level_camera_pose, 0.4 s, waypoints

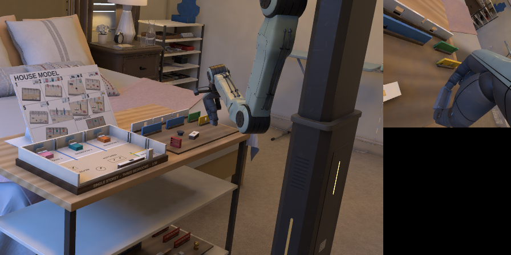R 149 582 1992, 25 97 6, -23 0 97, 28, tips 19 23 148, 20 87 150, 8 54 76, -13 51 67. Base. Camera 658, 3 30 95, 100 -10 0
R537646748525597506477500597028t500500500i500500500m500500500r500500500 B500500500

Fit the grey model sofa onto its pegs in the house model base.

R511641718519597516434501576012t501518497i502481496r500500501
